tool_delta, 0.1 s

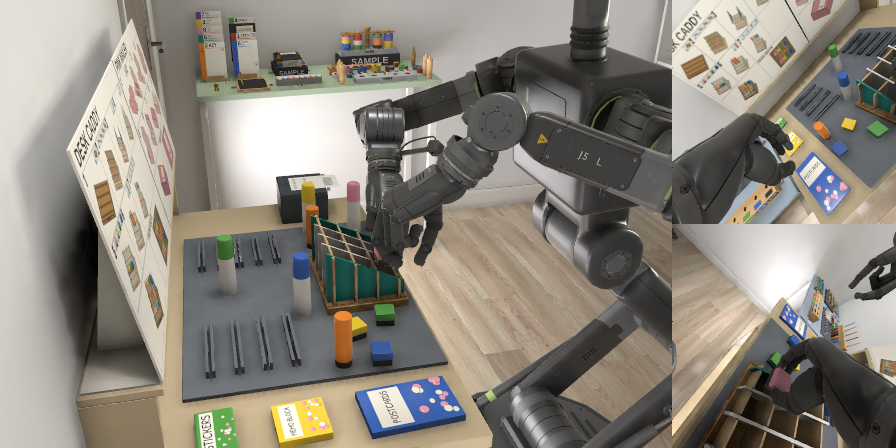R 81 567 1063, -17 99 -3, 19 0 -98, 27, tips 16 26 124, 24 68 125, 7 68 125, -10 43 56, -22 41 51. L 90 437 798, 0 100 0, 100 0 -6, 14, tips 15 -32 125, 24 -61 126, 7 -62 125, -10 -41 66, -21 -39 60. Base. Camera 676, -1 44 90, 100 2 0

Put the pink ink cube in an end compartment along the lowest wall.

R501500505500500500485t502522493i498488497m499488496r500500500l501499500 L500500500t500500500i500499500m500500500r500500500l500500500 B500500500
